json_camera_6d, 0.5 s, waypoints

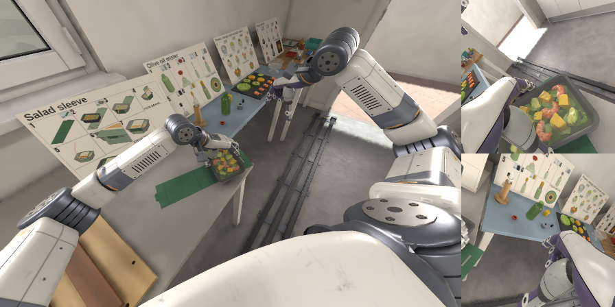R 165 -158 539, 0 65 76, -47 -67 58, 72, tips 15 -12 123, 15 105 124, 6 44 74, -10 40 66, -21 39 60. L -29 25 595, 5 63 77, -88 40 -26, 96, tips 14 17 120, 22 -111 122, 4 -108 124, -13 -111 119, -28 -102 103. Base. Camera 1306, 0 -65 -76
{"right": {"position": [0.165, -0.158, 0.539], "rotation": [-0.885, 0.350, -0.306, -0.465, -0.671, 0.577], "gripper": 0.072, "thumb": [0.015, -0.012, 0.123], "index": [0.015, 0.105, 0.124], "middle": [0.006, 0.044, 0.074], "ring": [-0.010, 0.040, 0.066], "little": [-0.021, 0.039, 0.060]}, "left": {"position": [-0.029, 0.025, 0.595], "rotation": [0.472, 0.666, -0.578, -0.880, 0.396, -0.263], "gripper": 0.096, "thumb": [0.014, 0.017, 0.120], "index": [0.022, -0.111, 0.122], "middle": [0.004, -0.108, 0.124], "ring": [-0.013, -0.111, 0.119], "little": [-0.028, -0.102, 0.103]}, "base": [0.000, 0.000, 0.000]}

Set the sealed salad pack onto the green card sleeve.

{"right": {"position": [0.165, -0.158, 0.539], "rotation": [-0.885, 0.350, -0.306, -0.465, -0.672, 0.577], "gripper": 0.072, "thumb": [0.015, -0.012, 0.123], "index": [0.015, 0.106, 0.124], "middle": [0.006, 0.044, 0.074], "ring": [-0.010, 0.040, 0.066], "little": [-0.021, 0.039, 0.060]}, "left": {"position": [-0.029, 0.029, 0.599], "rotation": [0.474, 0.666, -0.576, -0.879, 0.398, -0.263], "gripper": 0.096, "thumb": [0.013, 0.009, 0.122], "index": [0.020, -0.093, 0.127], "middle": [0.005, -0.104, 0.125], "ring": [-0.013, -0.109, 0.120], "little": [-0.028, -0.102, 0.103]}, "base": [0.000, 0.000, 0.000]}
